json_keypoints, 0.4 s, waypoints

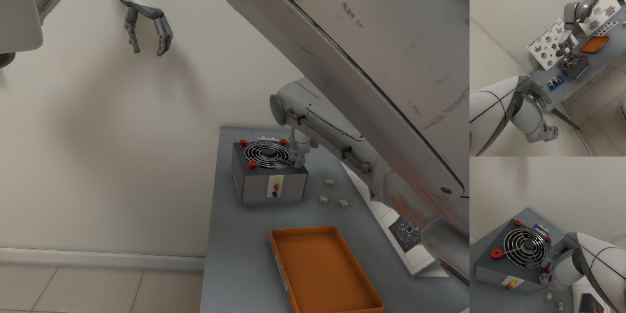R 541 -212 108, 4 1 -100, 82 57 3, 10, tips 16 36 134, 25 62 135, 7 63 135, -11 44 65. L 502 256 270, 0 0 -100, -56 83 0, 49, tips 13 -18 134, 25 -84 135, 6 -84 135, -11 -84 131. Base. Camera -1 -447 438, 69 52 -50, 63 -77 7
{"right": {"points": [536.2, -213.3, 228.2, 528.1, -221.1, 107.8, 553.0, -203.7, 108.8], "thumb": [16.2, 36.0, 133.8], "index": [25.1, 62.3, 134.6], "middle": [6.8, 62.7, 134.6], "ring": [-10.8, 43.9, 64.5]}, "left": {"points": [501.8, 256.4, 390.4, 482.5, 284.7, 270.3, 521.1, 227.3, 270.5], "thumb": [13.3, -18.5, 134.0], "index": [24.8, -83.9, 135.5], "middle": [6.4, -83.8, 135.2], "ring": [-11.3, -84.4, 131.3]}, "base": [0.0, 0.0, 0.000]}

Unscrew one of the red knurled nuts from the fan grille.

{"right": {"points": [540.7, -218.9, 228.2, 539.9, -224.1, 107.9, 543.7, -204.5, 108.7], "thumb": [16.2, 45.9, 131.0], "index": [24.7, 59.1, 133.5], "middle": [6.8, 59.2, 132.9], "ring": [-10.8, 45.8, 60.6]}, "left": {"points": [502.1, 257.7, 390.0, 482.6, 285.8, 269.9, 521.4, 228.2, 270.1], "thumb": [13.1, -18.2, 134.0], "index": [24.7, -83.9, 135.2], "middle": [6.8, -83.8, 135.3], "ring": [-11.3, -83.9, 131.3]}, "base": [0.2, -0.1, 0.001]}
